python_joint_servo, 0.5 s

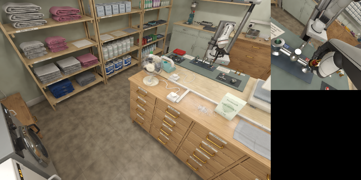R joints 11 38 62 -61 156 122, 577 -103 984, 1 0 -100, -94 34 -1, 24, tips 22 45 176, 34 90 178, 8 90 177, -14 57 87, -30 57 79. Torso joints 436. Base. Camera 2167 -427 1662, -69 -29 -66, -40 92 2
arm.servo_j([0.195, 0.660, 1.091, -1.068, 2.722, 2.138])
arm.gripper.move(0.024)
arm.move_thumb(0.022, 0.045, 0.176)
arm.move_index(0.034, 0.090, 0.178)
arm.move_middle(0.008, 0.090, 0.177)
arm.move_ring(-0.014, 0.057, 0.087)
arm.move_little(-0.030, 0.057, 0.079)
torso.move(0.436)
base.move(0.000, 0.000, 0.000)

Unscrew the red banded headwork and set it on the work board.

arm.servo_j([0.012, 0.494, 1.350, -1.211, 2.290, 1.681])
arm.gripper.move(0.009)
arm.move_thumb(0.024, 0.067, 0.169)
arm.move_index(0.032, 0.080, 0.175)
arm.move_middle(0.008, 0.080, 0.174)
arm.move_ring(-0.015, 0.058, 0.082)
arm.move_little(-0.030, 0.059, 0.074)
